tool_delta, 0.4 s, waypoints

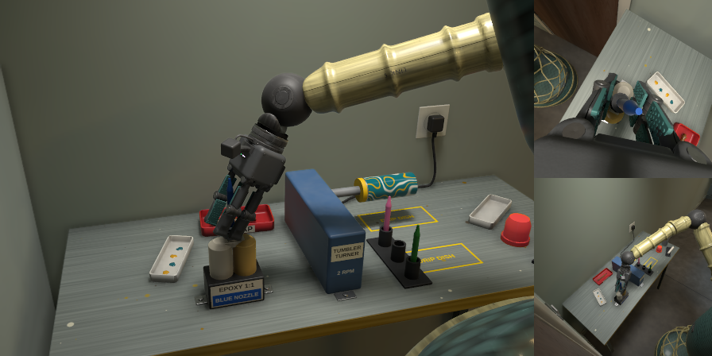R -73 455 784, -46 86 -23, -45 1 89, 31. Camera 613, 0 43 90, 100 1 0

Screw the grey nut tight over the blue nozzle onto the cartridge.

R500500500500500500539
